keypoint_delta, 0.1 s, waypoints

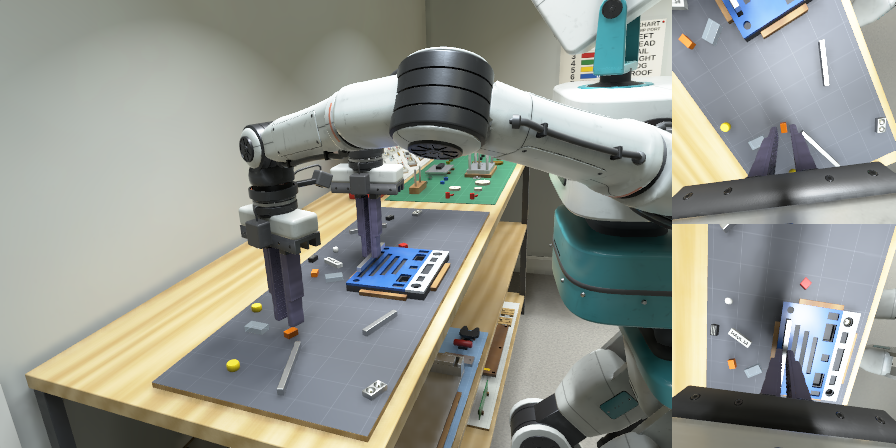R 40 353 919, 0 100 0, 91 0 -42, 8. L -102 360 694, 0 100 0, 70 0 -71, 22. Base. Camera 408, -3 31 95, 100 8 0

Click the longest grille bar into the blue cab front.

R501517502505500499491500505 L500512501499500500499500501 B500500500
